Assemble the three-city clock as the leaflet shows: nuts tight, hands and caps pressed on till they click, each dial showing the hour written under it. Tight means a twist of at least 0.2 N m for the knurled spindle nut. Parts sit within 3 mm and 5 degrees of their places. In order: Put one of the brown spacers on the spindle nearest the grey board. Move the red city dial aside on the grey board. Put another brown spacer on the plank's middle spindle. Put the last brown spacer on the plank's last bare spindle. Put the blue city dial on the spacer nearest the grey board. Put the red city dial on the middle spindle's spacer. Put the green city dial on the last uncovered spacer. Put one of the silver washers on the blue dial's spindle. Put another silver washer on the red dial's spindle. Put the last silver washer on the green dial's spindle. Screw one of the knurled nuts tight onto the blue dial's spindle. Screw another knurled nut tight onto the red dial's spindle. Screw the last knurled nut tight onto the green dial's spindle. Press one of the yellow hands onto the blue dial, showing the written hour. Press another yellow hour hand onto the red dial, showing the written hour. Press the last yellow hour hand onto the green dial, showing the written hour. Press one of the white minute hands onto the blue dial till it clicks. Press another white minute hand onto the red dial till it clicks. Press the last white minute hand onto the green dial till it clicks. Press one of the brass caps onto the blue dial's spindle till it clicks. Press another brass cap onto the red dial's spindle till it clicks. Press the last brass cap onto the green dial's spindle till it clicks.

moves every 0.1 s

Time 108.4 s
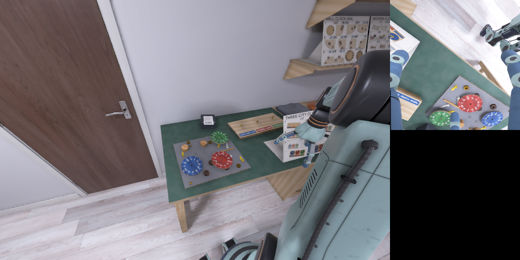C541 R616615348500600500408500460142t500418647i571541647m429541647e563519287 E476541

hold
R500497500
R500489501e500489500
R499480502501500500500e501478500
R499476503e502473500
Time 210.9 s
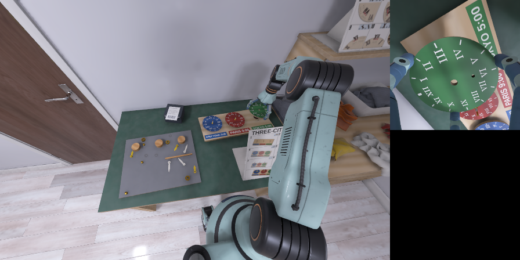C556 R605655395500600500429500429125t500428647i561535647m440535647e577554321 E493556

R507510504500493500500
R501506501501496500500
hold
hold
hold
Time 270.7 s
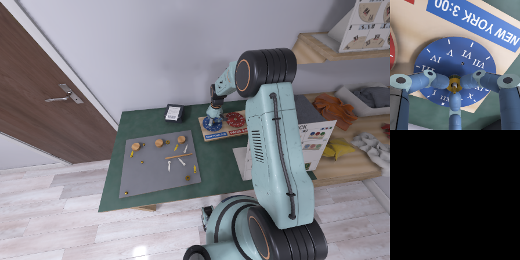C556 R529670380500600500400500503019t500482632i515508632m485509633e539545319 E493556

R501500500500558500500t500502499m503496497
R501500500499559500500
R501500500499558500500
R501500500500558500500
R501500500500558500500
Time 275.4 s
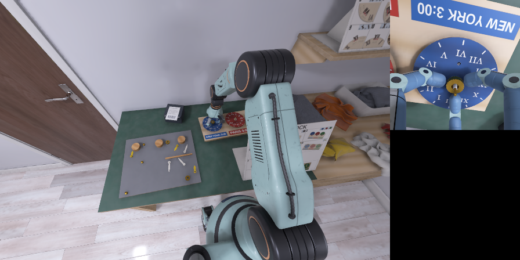C556 R529671380500600500400500503030t500477632i520511633m480512632e539546320 E493556

R500501500500441500500
R500501500500441500500
R500500500500441500500
R500500500500442500500
R500500500500441501500
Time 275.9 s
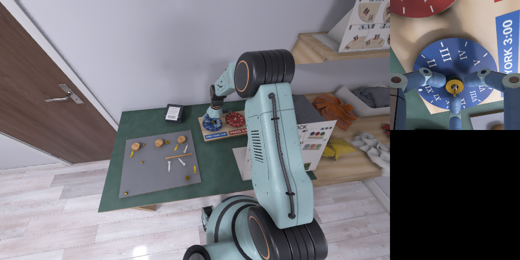C556 R529671380500600500454500411030t500477632i520511633m480512632e539546320 E493556

R500500500500445501500
R500500500501466500500
hold
hold
hold
Rt500505500i495498499m504497500
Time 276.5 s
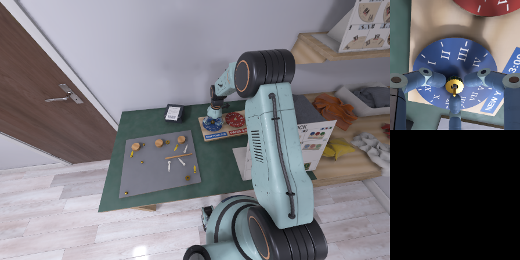C556 R529671380500600500493500400030t500477632i520511633m480511632e539546320 E493556

R500500500500501500500
R500500500500502500500t500504500i495497500m504498500
R500500500500507500500t500501500i496497500m504498500
R500500500500527500500t500499500i500499500m501499500
R500501500500547500500t500501498i497498497m504497497
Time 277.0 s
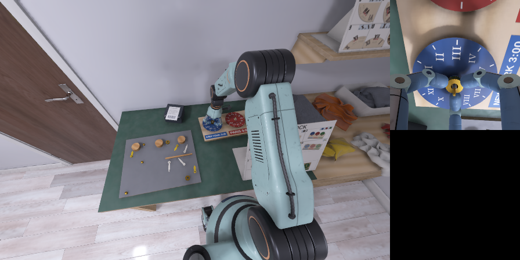C556 R529671380500600500465500406022t500480632i516508633m484510633e539546320 E493556

R500501500499557500500t500504498i494498496m505496496
R500501500499559500500t500504498i494498496m506495496
R501501500500559500500
R501501500500559500500m506495496
R501501500500559500500t500504498i494498496
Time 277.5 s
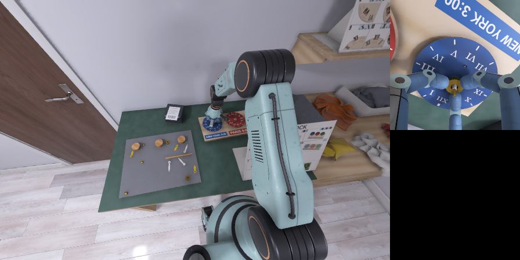C556 R529671380500600501400500491020t500482631i515508632m485509632e539546320 E493556

R501501500500559500500m507494495
R501501500499559500500i494497496
R501500500499559500500
R501501500500558500500
R501501500500559500500m506494495
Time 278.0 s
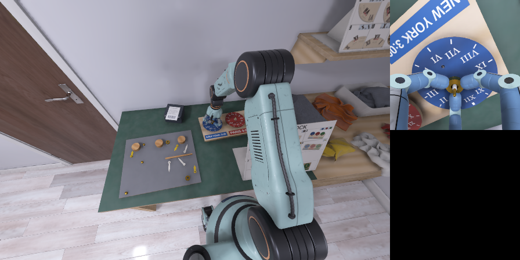C556 R528671380500600501447500585020t500482631i515509632m485509632e538546320 E493556

R501500500500559500500
R501501499500560500500
R501501499500559500500
R501501499500558500500
R501501499500558500500
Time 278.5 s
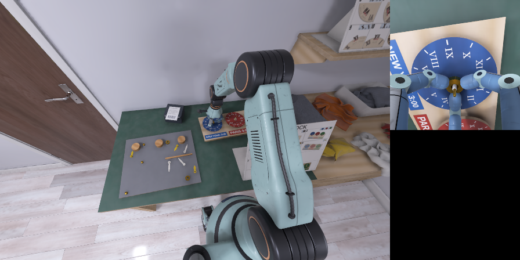C556 R528671380501600500554499584020t500482631i515509632m485509632e538546320 E493556

R501501499500559500500
R501501499500559500500
R501501499500559500500
R500501499500559500500
R500501499500560500500
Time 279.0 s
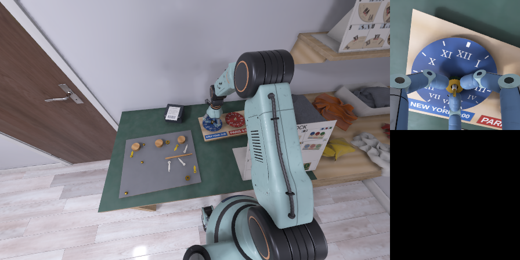C556 R529671380500600500599500489020t500482631i515508631m485509632e538546320 E493556

R500501499500559500500
R500501499500559500500
R500500499500558500500
R500500500500555500500
R500501500500534500500
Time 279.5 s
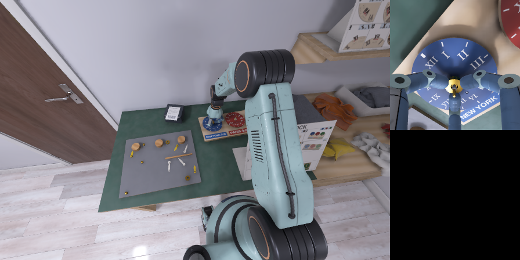C556 R529671380500600500540500408020t500481631i515508631m484509632e539546320 E493556

R500501500500512500500
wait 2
Rt500502499i497499498m503497498
Rt500499500i499500500m501500500
Rt500498500i502501500m498501500
R500500500500495500500t500496500i503502500m497502500
R500500500500474500500t500497500
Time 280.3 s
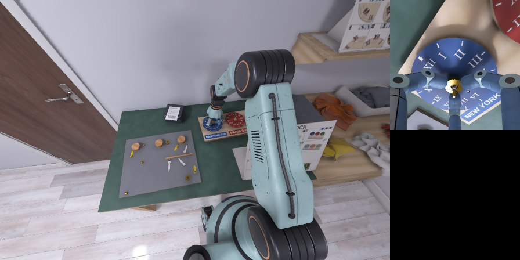C556 R529671380500600500539500408024t500479632i516509631m483509632e539546320 E493556

R500500500500452500500t500499500i502501500m498501500
R500500500500443500500i502501501
R500500500500442500500t500500501i502501501m499501500
R500500501500441500500
R500500501500441500500
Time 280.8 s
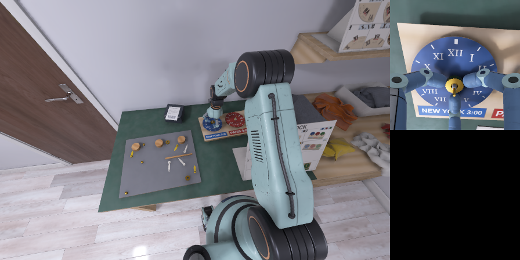C556 R529671380500600500599500485028t500478632i519511632m481511632e539546320 E493556

R500500500500441500500
R500500499500441500500
R500500500500441500500
R500500500500442501500
R500500500500442501500
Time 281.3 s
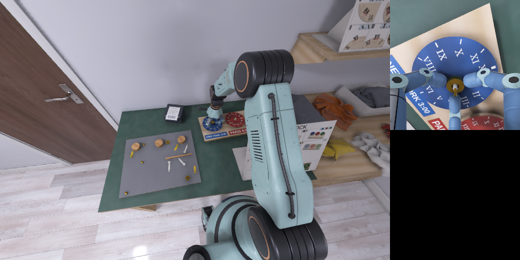C556 R529671380500600500557500582029t500477632i519511632m481511632e539546320 E493556

R500500500500442500500
R500500500500441500500
R500501500500441500500
R500500500500442500500
R500500500500441500500
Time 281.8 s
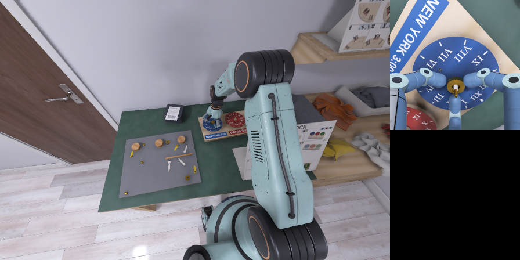C556 R529671380500600500451500587029t500477632i519511632m481511632e539546320 E493556

R500500500500442500500
R500500500500441500500
R500500500500441500500
R500500500500441500500
R500500500500441500500
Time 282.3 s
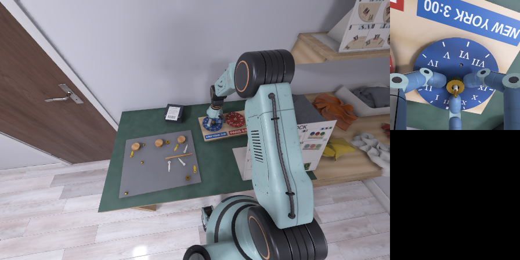C556 R529671380500600500400500494029t500477632i519511632m481511632e539546320 E493556

R500500500500441500500
R500500500500442500500
R500500500500442500500
R500500500500441501500
R500500500500445501500
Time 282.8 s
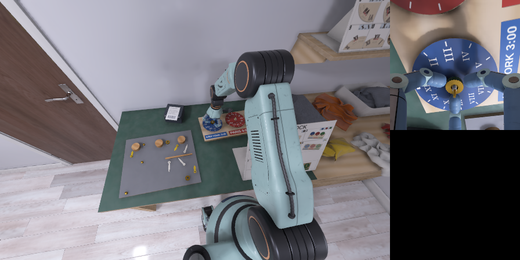C556 R529671380500600500462499408029t500477632i519511632m480511632e539546320 E493556

R500500500501466500500
hold
R500500500500499500500
hold
Rt500505500i496498500m504498500
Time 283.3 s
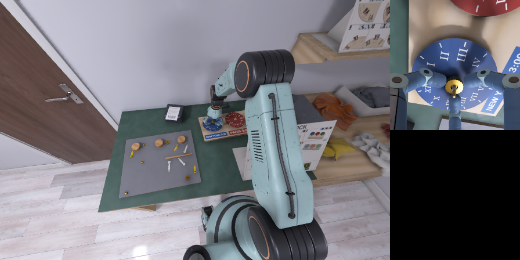C556 R529671380500600500491500400029t500478632i519511632m481511632e539546320 E493556

hold
R499500500500501500500t500505500i496498500
R500500500500502500500t500499500i496498500m499500500
R500500500500507500500t500499500i499500500m500499500
R500500500500527500500t500502498i497498498m503498498
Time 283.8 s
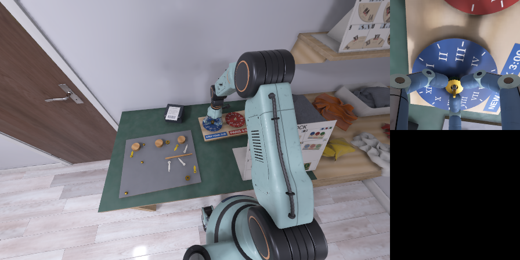C556 R529671380500600500480500402022t500480633i515509633m483510632e539546320 E493556

R499501500500547500500t500505497i495497496m507496496
R500501500500557500500
R500501500500559500500t500502499i496499498m503497498
R500500500500559500500
R500500500499559500500
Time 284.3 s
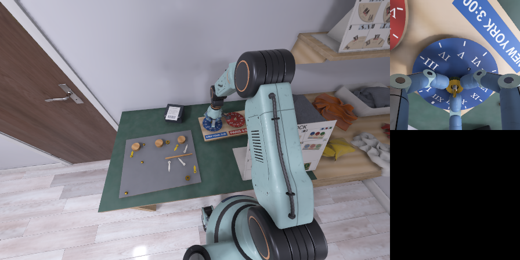C556 R529671380500600501405500470020t500482632i515508632m484510632e539546320 E493556

R500501500499558500500
R500501500500559500500
R500501500500559500500
R501501500500558500500
R501501500499558500500
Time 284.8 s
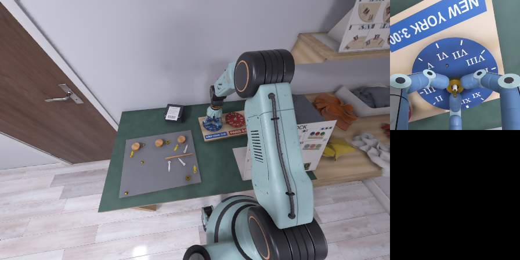C556 R528671380500600501431500572020t500482632i515508632m484510632e539546320 E493556

R501501500499559500500
R501501500500559500500
R501501500500558500500i495499498
R501501500500558500500
R501501500500559500500
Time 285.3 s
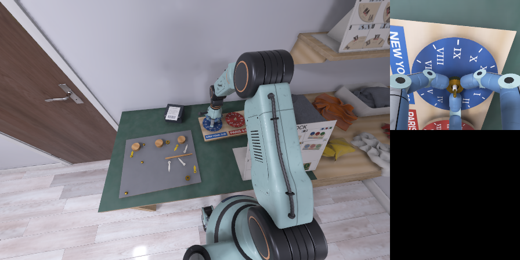C556 R528671380500600500535500594020t500482632i515508632m484510632e538546320 E493556

R501501500500559500500
R501501499500559500500
R501501499500558500500
R501501499500558500500
R501501499500559500500
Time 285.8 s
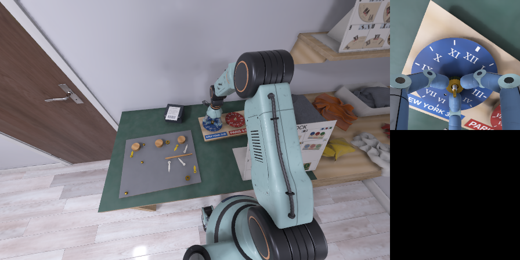C556 R529671380500600500599500511020t500482632i516508632m484509632e539546320 E493556

R501501499500559500500
R500501499500559500500
R500501499500559500500
R500501499500559500500
R500501499499555500500
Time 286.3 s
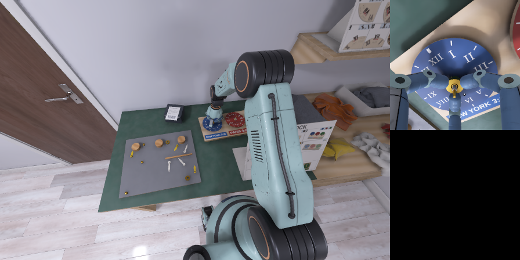C556 R529671380500600500554500416020t500481632i515508632m484509632e539546320 E493556

R500501500499534500500
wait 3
Rt500501500i498500499m502499499
Rt500499500i500499500m501500500
R500501499500499500500t500498500i502501500m498501500
R500501500500494500500t500496500i503502500m497502500
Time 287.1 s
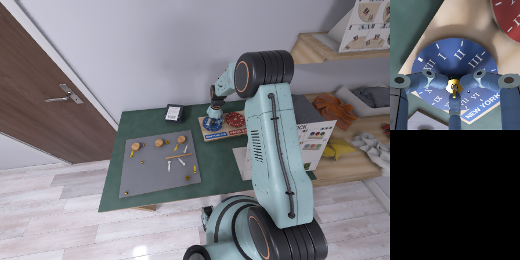C556 R529671380500600499536500407022t500480632i516508632m484509632e539546320 E493556

R500501500501474500500
R500500500501453500500t500499500i503502500
R500499500500444500500
R500500500500442500500t500500501m499500501
R500500500500441500500
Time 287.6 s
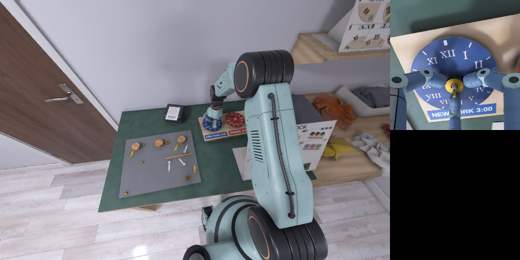C556 R529672380500600500593500463028t500478632i519511632m481511632e539546320 E493556

R500500500500441500500
R500500500500442500500i500500501
R500500500500442500500m500501500
R500500500500441501500
R500500500500441501500
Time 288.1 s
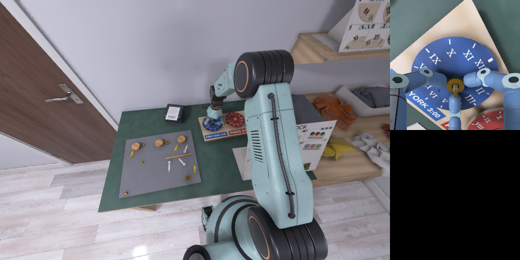C556 R529672380500600500574500568029t500477633i520511633m480512633e539546320 E493556

R500500500500441500500
R500500500500442500500
R500500500500442500500
R500500500500441500500
R500500500500441500500
